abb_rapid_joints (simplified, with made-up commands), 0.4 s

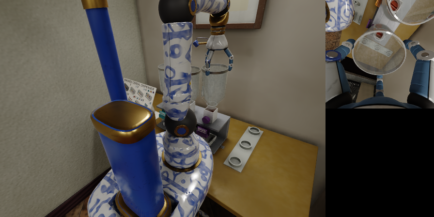R joints 53 -3 56 99 2 82 6, 413 30 461, 1 0 -100, 100 -7 1, 115, tips 0 -67 147, 55 32 147, -57 33 147. Torso joints 579. Base. Camera -323 -253 716, 65 56 -52, 61 -79 -8
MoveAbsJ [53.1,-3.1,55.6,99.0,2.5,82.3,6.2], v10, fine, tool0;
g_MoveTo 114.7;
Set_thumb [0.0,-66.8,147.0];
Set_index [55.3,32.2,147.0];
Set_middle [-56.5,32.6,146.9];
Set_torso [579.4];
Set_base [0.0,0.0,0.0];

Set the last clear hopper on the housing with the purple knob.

MoveAbsJ [53.0,-3.4,55.4,99.2,2.8,82.7,6.2], v10, fine, tool0;
g_MoveTo 99.8;
Set_thumb [0.0,-52.9,148.0];
Set_index [37.1,21.6,147.7];
Set_middle [-37.9,22.3,147.8];
Set_base [-0.1,-0.1,0.0];
